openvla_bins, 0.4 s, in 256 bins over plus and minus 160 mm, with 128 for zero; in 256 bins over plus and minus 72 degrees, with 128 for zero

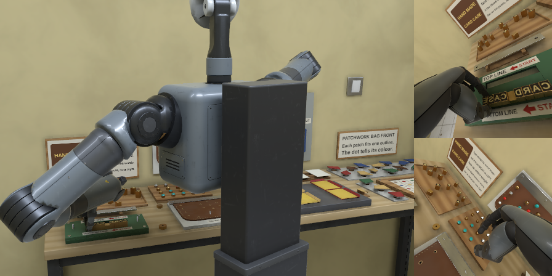R -66 94 1611, -1 98 21, -63 -17 76, 12, tips 16 26 123, 25 66 125, 6 44 75, -13 40 67. L -369 266 1349, -1 98 22, 64 18 -75, 7, tips 16 -29 123, 25 -61 125, 6 -45 63, -13 -42 57. Base. Camera 578, 0 -98 -21

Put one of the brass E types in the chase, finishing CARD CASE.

128 128 128 128 128 128 34 128 128 128 128 128 128 128 128 128 128 128 128 115 101 150 128 121 127 28 128 130 128 128 125 128 128 128 130 128 128 130 128 128 128
